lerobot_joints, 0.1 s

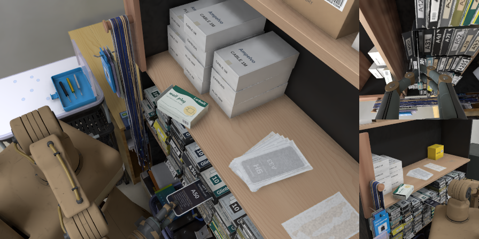R joints 116 103 74 41 109 -32, 170 -276 202, 98 -20 -2, -2 1 -100, 0, tips 0 -5 121, 10 5 122, -10 6 123. Torso joints 378. Camera -132 -469 1029, 54 32 -78, 51 -86 0
{"j1.pos": 115.6, "j2.pos": 103.4, "j3.pos": 73.9, "j4.pos": 41.1, "j5.pos": 108.7, "j6.pos": -31.9, "grip.pos": 0, "thumb_x.pos": 0.0, "thumb_y.pos": -5.3, "thumb_z.pos": 121.2, "index_x.pos": 9.7, "index_y.pos": 5.4, "index_z.pos": 122.5, "middle_x.pos": -9.7, "middle_y.pos": 5.6, "middle_z.pos": 122.5, "t1.pos": 378.3}

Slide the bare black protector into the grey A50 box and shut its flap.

{"j1.pos": 109.5, "j2.pos": 103.9, "j3.pos": 72.4, "j4.pos": 47.6, "j5.pos": 108.5, "j6.pos": -30.8, "grip.pos": 0, "thumb_x.pos": 0.0, "thumb_y.pos": 4.3, "thumb_z.pos": 116.2, "index_x.pos": 9.7, "index_y.pos": -2.2, "index_z.pos": 119.3, "middle_x.pos": -9.7, "middle_y.pos": -0.7, "middle_z.pos": 119.7, "t1.pos": 378.3}
